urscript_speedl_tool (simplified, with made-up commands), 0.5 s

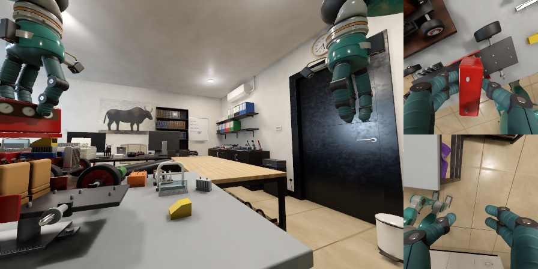R 297 -62 264, 0 100 0, 87 0 49, 48, tips 0 -33 145, 12 32 147, -12 32 147. L -308 -66 242, 0 100 1, 99 0 -14, 30, tips 0 23 145, 12 -24 147, -12 -24 147. Base. Camera 155, 0 -7 100, 100 0 0

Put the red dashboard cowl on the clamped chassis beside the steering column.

right: speedl(in_tool([0.000, 0.000, 0.000, 0.00, 0.00, 0.00]), a=5)
right: rq_move(158)
right: set_thumb([0.000, 0.000, 0.000])
right: set_index([0.000, 0.000, 0.000])
right: set_middle([0.000, 0.000, 0.000])
left: speedl(in_tool([-0.108, -0.160, 0.024, 0.00, 0.00, -0.88]), a=5)
left: rq_move(223)
left: set_thumb([0.000, 0.000, 0.000])
left: set_index([0.000, 0.000, 0.000])
left: set_middle([0.000, 0.000, 0.000])
set_base([0.000, 0.000, 0.000])
